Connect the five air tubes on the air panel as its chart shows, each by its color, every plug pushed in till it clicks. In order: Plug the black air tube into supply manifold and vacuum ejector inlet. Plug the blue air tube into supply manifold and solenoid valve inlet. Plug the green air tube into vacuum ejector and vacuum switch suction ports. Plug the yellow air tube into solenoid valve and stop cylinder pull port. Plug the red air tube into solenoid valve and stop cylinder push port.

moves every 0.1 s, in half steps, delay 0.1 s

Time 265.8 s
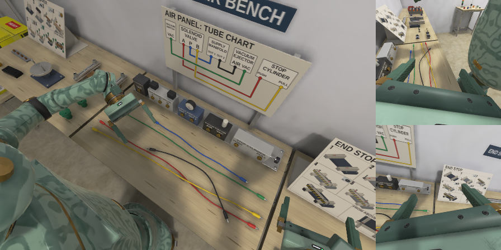C558 R585611264555539574582460459110e532582155 L468635326562541433422520440110e367637349

hold
hold
E505501
E527503
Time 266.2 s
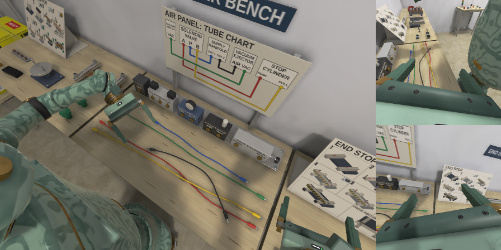C558 R585611264555539574582460459110e531582156 L468635326562541433422520440110e367637349

E559507
E591512
E610514
E610514
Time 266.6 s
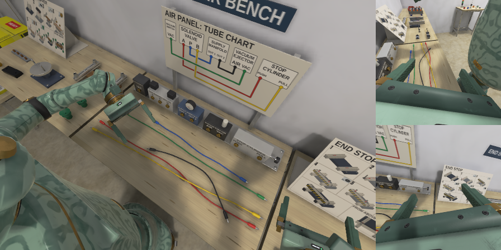C558 R585611264555539574582460459110e531582156 L468635326562541433422520440110e367637349

E589511
E555507
hold
hold
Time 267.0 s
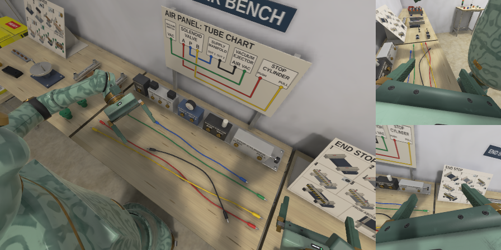C558 R585611264555539574582460459110e531582156 L468635326562541433422520440110e367637349

hold
hold
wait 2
R500504500502504506460 L502504499504504500460
R499512503504508514460 L503512498509510499460
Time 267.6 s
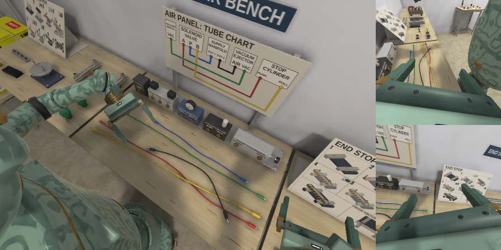C558 R585611264555539574582460459110e531582156 L468635326562541433422520440110e367637349

R500526504508514528460 L506524498513520499460
R502536506511520538460 L508534497519528497460
R500542507512524545460 L508540497524532496460
R497544509512526545488 L507538496522534498500
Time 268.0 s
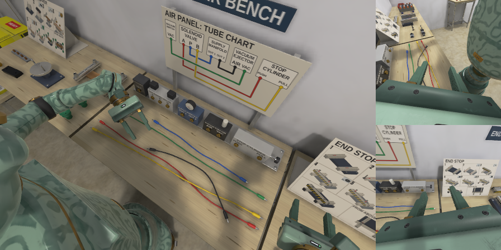C558 R585616265555545570583479449040e534583157 L469640326553547430416526453037e373638351

R494546509509528544500e529518519 L507536496522534498500
R494546509507528543500e530522521 L506536498521534496500
R492544510507528543500e529516522 L506534498521534496500
R489546509507528543500 L506534498519534497500
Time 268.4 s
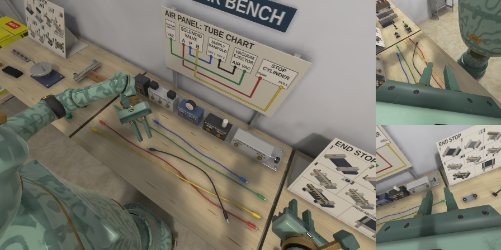C558 R584626267551558564573510433028e541587162 L471648325537557427408535481029e382637352

R487548509504530543500 L504532500519536497500
R485548510501532542500 L503530501519536497500
R482548509500532540500 L503530501519534497500
R481546507500532540500 L503530501518534498500e543496496
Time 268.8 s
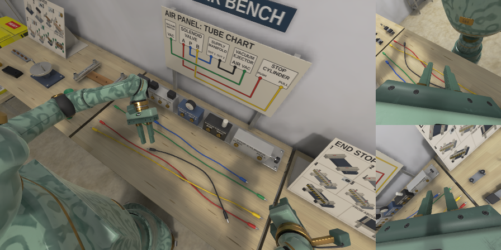C558 R582637270543571555549533419028e547589168 L472656325519567428408538511029e392635353

R479548509497534540500 L503530501518536498500e544496495
R477548508493536538500 L504530502516538499500e543494496
R477548508491536537500 L503528505516536499500
R474548507489538535500 L502526506516536499500
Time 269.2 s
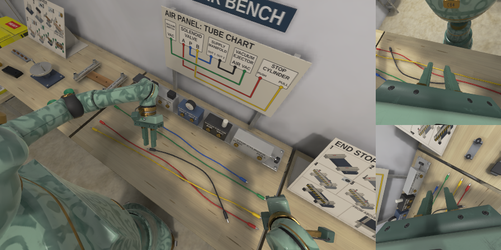C558 R577647271533584544516541410028e553594175 L473662325502575434416536540029e401634352

R471546507487538532500 L500526504516536499500
R470546505485540531500 L502526506514538500500
R470544505482540528500 L504524507514538500500
R468544506480542525500 L505522508514538500500
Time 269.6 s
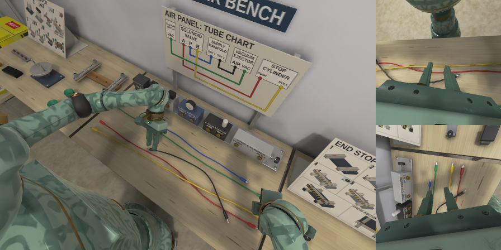C558 R572657273521594528480532407028e558601185 L473668327485582445431531565029e410632351

R467544504478542521500 L503522508513538501500e534478494
R466542503476542518500 L501522509513538501500e534472497
R468540502474542515500 L502520511514538503500e534476494
R468536502470542510500 L503520512514536503500e536478493
